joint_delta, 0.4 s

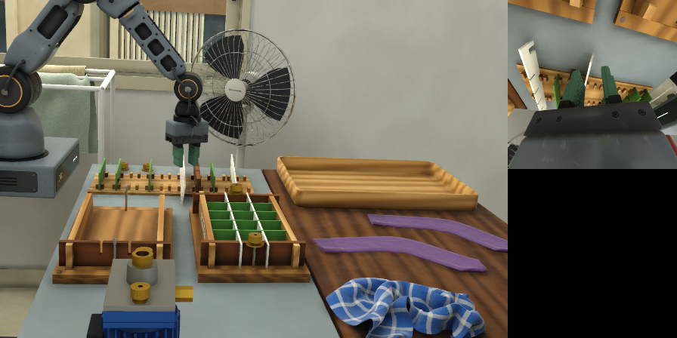R joints 1 28 112 -1 41 62, 484 -8 127, 0 -1 -100, -89 -46 0, 30. Torso joints 502. Base. Camera 534 -1605 563, 8 96 -27, 100 -6 7

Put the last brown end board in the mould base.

R376541430504528783500 B500500500
